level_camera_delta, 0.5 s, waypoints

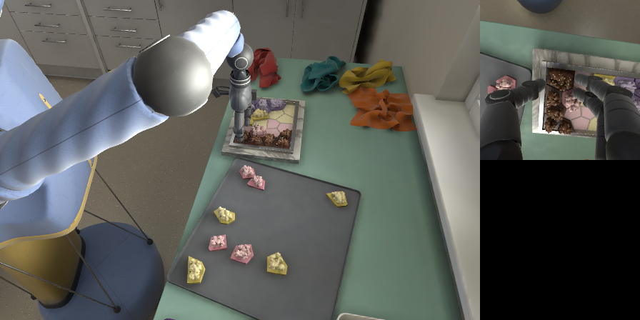R -19 760 864, -1 100 0, 12 0 99, 52, tips 0 -38 176, 15 36 178, -15 36 178. Base. Camera 835, -2 73 69, 100 3 0

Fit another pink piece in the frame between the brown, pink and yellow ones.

R472488320499548500502t500499500i500500500m500500500 B500500500
